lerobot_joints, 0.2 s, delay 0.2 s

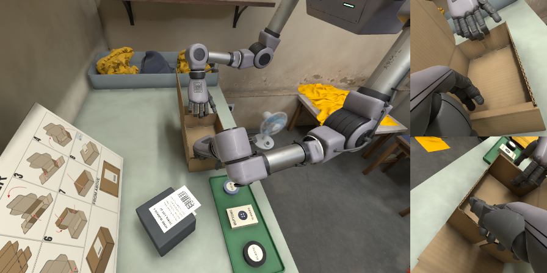R joints 12 -1 86 -157 96 97, 436 -104 66, -2 -24 -97, 8 97 -24, 0, tips 64 95 80, 24 81 105, 5 84 111, -14 78 106, -33 69 91. L joints 15 13 72 -130 83 102, 467 166 54, -8 -3 -100, -30 95 0, 54, tips 15 -12 124, 24 -81 125, 5 -81 125, -11 -40 66, -27 -38 60. Torso joints 531. Base. Camera 628 547 566, -23 -68 -70, -96 26 7
{"right_j1.pos": 11.8, "right_j2.pos": -0.7, "right_j3.pos": 86.2, "right_j4.pos": -157.3, "right_j5.pos": 95.7, "right_j6.pos": 97.5, "right_grip.pos": 0, "right_thumb_x.pos": 64.1, "right_thumb_y.pos": 95.3, "right_thumb_z.pos": 80.1, "right_index_x.pos": 24.1, "right_index_y.pos": 80.6, "right_index_z.pos": 104.8, "right_middle_x.pos": 5.0, "right_middle_y.pos": 83.7, "right_middle_z.pos": 110.9, "right_ring_x.pos": -13.9, "right_ring_y.pos": 78.2, "right_ring_z.pos": 105.9, "right_little_x.pos": -33.0, "right_little_y.pos": 68.7, "right_little_z.pos": 91.0, "left_j1.pos": 14.6, "left_j2.pos": 12.6, "left_j3.pos": 71.8, "left_j4.pos": -130.3, "left_j5.pos": 83.1, "left_j6.pos": 101.9, "left_grip.pos": 56, "left_thumb_x.pos": 15.1, "left_thumb_y.pos": -12.3, "left_thumb_z.pos": 124.4, "left_index_x.pos": 23.6, "left_index_y.pos": -81.2, "left_index_z.pos": 125.1, "left_middle_x.pos": 5.0, "left_middle_y.pos": -81.4, "left_middle_z.pos": 125.4, "left_ring_x.pos": -11.3, "left_ring_y.pos": -40.3, "left_ring_z.pos": 66.0, "left_little_x.pos": -27.1, "left_little_y.pos": -37.7, "left_little_z.pos": 59.6, "t1.pos": 530.8, "forward.pos": 0.0, "left.pos": 0.0, "turn_left.pos": 0.0}

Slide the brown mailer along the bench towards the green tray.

{"right_j1.pos": 11.8, "right_j2.pos": -0.7, "right_j3.pos": 86.1, "right_j4.pos": -157.6, "right_j5.pos": 95.7, "right_j6.pos": 97.3, "right_grip.pos": 0, "right_thumb_x.pos": 64.2, "right_thumb_y.pos": 95.3, "right_thumb_z.pos": 80.1, "right_index_x.pos": 24.1, "right_index_y.pos": 80.6, "right_index_z.pos": 105.8, "right_middle_x.pos": 5.0, "right_middle_y.pos": 83.6, "right_middle_z.pos": 110.8, "right_ring_x.pos": -13.9, "right_ring_y.pos": 78.7, "right_ring_z.pos": 105.8, "right_little_x.pos": -32.9, "right_little_y.pos": 68.5, "right_little_z.pos": 90.9, "left_j1.pos": 13.8, "left_j2.pos": 13.2, "left_j3.pos": 75.6, "left_j4.pos": -129.4, "left_j5.pos": 84.1, "left_j6.pos": 102.8, "left_grip.pos": 56, "left_thumb_x.pos": 14.5, "left_thumb_y.pos": -12.6, "left_thumb_z.pos": 124.4, "left_index_x.pos": 23.8, "left_index_y.pos": -81.4, "left_index_z.pos": 125.1, "left_middle_x.pos": 5.0, "left_middle_y.pos": -81.2, "left_middle_z.pos": 125.3, "left_ring_x.pos": -11.4, "left_ring_y.pos": -40.3, "left_ring_z.pos": 65.8, "left_little_x.pos": -27.2, "left_little_y.pos": -37.9, "left_little_z.pos": 59.1, "t1.pos": 530.7, "forward.pos": 0.0, "left.pos": -0.1, "turn_left.pos": 0.0}
